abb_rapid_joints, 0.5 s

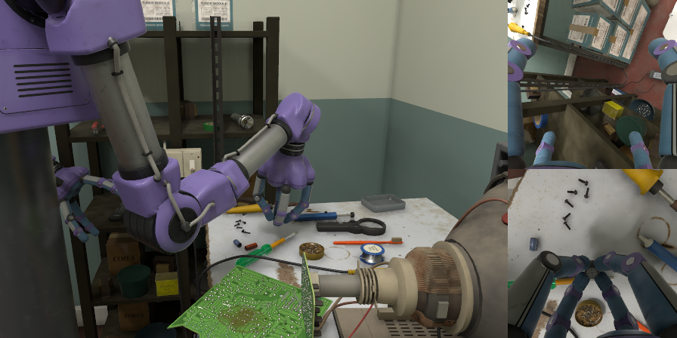R joints 9 1 102 68 -141 111, 524 -208 809, 3 20 -98, 62 -77 -14, 18, tips 0 -18 178, 18 0 178, 0 19 179, -19 0 179. L joints -46 51 113 108 -36 0, 332 280 744, 43 -64 -64, -90 -36 -24, 195, tips 0 110 179, 110 0 179, 0 -110 179, -110 0 179. Camera -247 -779 1233, 73 62 -30, 65 -76 0
T_ROB_R: MoveAbsJ [9.4,0.7,102.3,67.7,-140.9,110.9], vmax, fine, tool0;
T_ROB_R: g_MoveTo 17.7;
T_ROB_R: Set_thumb [0.0,-18.5,178.4];
T_ROB_R: Set_index [17.5,0.2,178.0];
T_ROB_R: Set_middle [-0.1,18.8,178.5];
T_ROB_R: Set_ring [-18.9,-0.1,178.5];
T_ROB_L: MoveAbsJ [-45.6,51.2,113.1,108.3,-35.9,-0.4], vmax, fine, tool0;
T_ROB_L: g_MoveTo 195.4;
T_ROB_L: Set_thumb [0.0,109.8,178.8];
T_ROB_L: Set_index [109.9,0.0,178.8];
T_ROB_L: Set_middle [0.0,-109.9,178.8];
T_ROB_L: Set_ring [-109.9,0.0,178.8];

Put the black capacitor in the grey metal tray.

T_ROB_R: MoveAbsJ [15.4,6.2,99.5,63.6,-119.8,123.6], vmax, fine, tool0;
T_ROB_R: g_MoveTo 2.6;
T_ROB_R: Set_thumb [0.0,-11.7,175.2];
T_ROB_R: Set_index [7.5,0.2,173.0];
T_ROB_R: Set_middle [-1.0,6.7,172.4];
T_ROB_R: Set_ring [-6.9,-0.2,172.5];
